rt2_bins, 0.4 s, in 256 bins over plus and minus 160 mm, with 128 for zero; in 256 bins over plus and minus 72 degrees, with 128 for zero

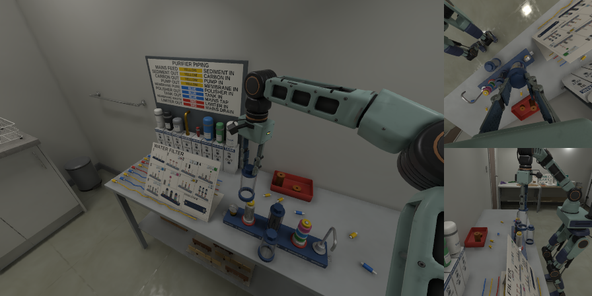R 457 286 364, 0 0 -100, 37 93 0, 36. Base. Camera 0 175 741, 75 37 -55, 44 -90 0

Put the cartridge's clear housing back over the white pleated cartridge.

0 138 117 122 128 128 205 215 128 128 128
